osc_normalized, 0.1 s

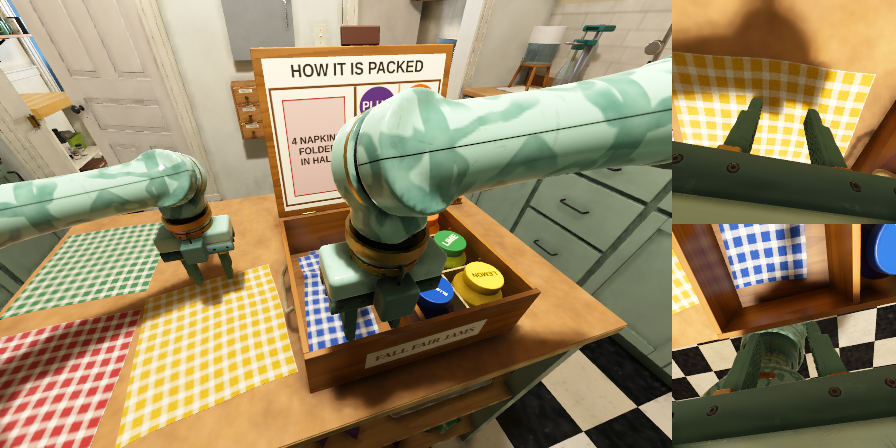R 369 -42 154, 1 0 -100, 27 -96 0, 46. L 529 238 53, 1 0 -100, 28 -96 0, 45. Base. Head 0 38. Camera 200 0 437, 79 0 -62, 0 -100 0

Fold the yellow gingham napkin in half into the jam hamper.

[-0.005, 0.032, -0.001, 0.000, 0.000, 0.000, 0.17, 0.000, 0.000, 0.000, 0.000, 0.000, 0.000, 0.18, 0.000, 0.000, 0.000, 0.000, 0.000]
